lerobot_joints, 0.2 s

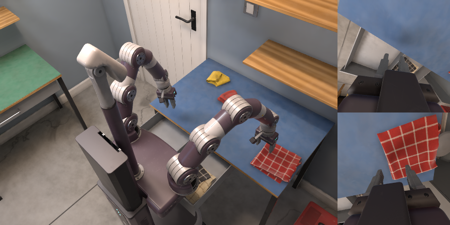R joints 15 42 6 92 -4 35 -11, 507 -313 851, 6 -6 -100, -1 -100 6, 63. L joints 9 16 10 129 19 23 -1, 366 207 894, 8 -12 -99, 42 -90 14, 30. Torso joints 640. Base. Camera -301 -607 2066, 40 51 -76, 71 -70 -9
{"right_j1.pos": 14.6, "right_j2.pos": 42.2, "right_j3.pos": 6.0, "right_j4.pos": 92.3, "right_j5.pos": -3.8, "right_j6.pos": 35.4, "right_j7.pos": -11.1, "right_grip.pos": 68, "left_j1.pos": 8.7, "left_j2.pos": 15.5, "left_j3.pos": 9.9, "left_j4.pos": 129.1, "left_j5.pos": 19.5, "left_j6.pos": 23.2, "left_j7.pos": -1.4, "left_grip.pos": 32, "t1.pos": 640.4, "forward.pos": 0.0, "left.pos": 0.0, "turn_left.pos": 0.0}

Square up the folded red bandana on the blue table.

{"right_j1.pos": 15.6, "right_j2.pos": 42.6, "right_j3.pos": 5.9, "right_j4.pos": 92.0, "right_j5.pos": -3.0, "right_j6.pos": 35.6, "right_j7.pos": -12.7, "right_grip.pos": 59, "left_j1.pos": 8.7, "left_j2.pos": 15.5, "left_j3.pos": 9.9, "left_j4.pos": 129.0, "left_j5.pos": 19.5, "left_j6.pos": 23.2, "left_j7.pos": -1.5, "left_grip.pos": 32, "t1.pos": 640.4, "forward.pos": 0.1, "left.pos": -0.2, "turn_left.pos": 0.0}
